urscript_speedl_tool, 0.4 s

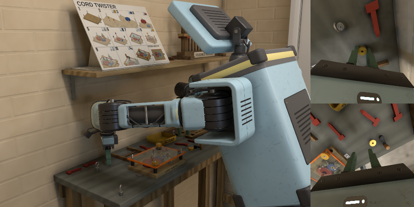R 130 447 1432, -1 100 0, 87 1 49, 36. L -212 525 1292, 0 100 0, -24 0 97, 24. Base. Camera 540, 0 21 98, 100 1 0

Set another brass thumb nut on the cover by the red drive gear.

speedl(in_tool([-0.004, 0.058, 0.017, 0.00, 0.00, -1.50]), a=5) # right
rq_move(173) # right
speedl(in_tool([0.000, 0.000, 0.000, 0.00, 0.00, 0.00]), a=5) # left
rq_move(255) # left
set_base([0.000, 0.000, 0.000])
